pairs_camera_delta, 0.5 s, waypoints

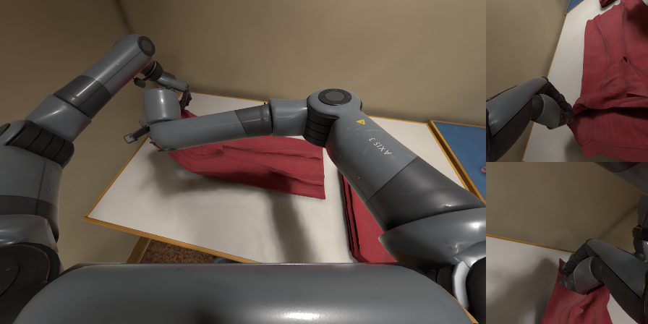R -284 -68 550, -10 56 83, -71 -62 34, 0, tips 15 37 124, 24 52 125, 6 51 126, -13 47 121. L -247 -227 658, -9 56 83, -92 26 -28, 0, tips 15 -40 124, 23 -46 124, 6 -53 125, -13 -48 121. Base. Head 0 55. Camera 535, 0 -57 -82

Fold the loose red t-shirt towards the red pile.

R: position x=+51 y=-3 z=-25 rotation rx=+0.2 ry=-0.2 rz=+3.1 thumb thumb_x=+6 thumb_y=+35 thumb_z=-17 index index_x=-2 index_y=-19 index_z=-9 middle middle_x=+0 middle_y=-12 middle_z=-7 ring ring_x=+0 ring_y=+0 ring_z=+0 | L: position x=+51 y=-5 z=-27 rotation rx=+0.6 ry=-1.7 rz=+1.1 grip=+1 thumb thumb_x=+7 thumb_y=-36 thumb_z=-19 index index_x=-1 index_y=+17 index_z=-9 middle middle_x=+0 middle_y=+13 middle_z=-6 ring ring_x=+0 ring_y=+0 ring_z=+0 | base forward=+0 left=+0 turn_left=+0.0
